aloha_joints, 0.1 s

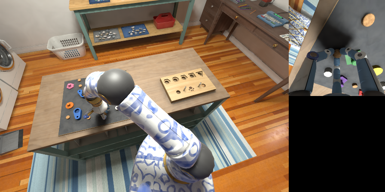R joints -64 51 -2 91 5 39 30, 278 457 32, -1 1 -100, 88 47 0, 19, tips 0 -16 147, 15 9 147, -16 9 147. Torso joints 542. Base. Camera -19 160 774, 53 6 -85, 12 -99 0
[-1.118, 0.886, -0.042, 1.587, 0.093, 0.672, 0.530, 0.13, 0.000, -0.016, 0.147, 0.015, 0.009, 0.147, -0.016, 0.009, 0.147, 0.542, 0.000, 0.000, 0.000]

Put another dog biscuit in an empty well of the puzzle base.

[-1.083, 0.822, -0.039, 1.643, 0.076, 0.688, 0.475, 0.03, 0.000, -0.009, 0.144, 0.006, 0.003, 0.142, -0.008, 0.005, 0.143, 0.542, 0.000, 0.000, 0.000]
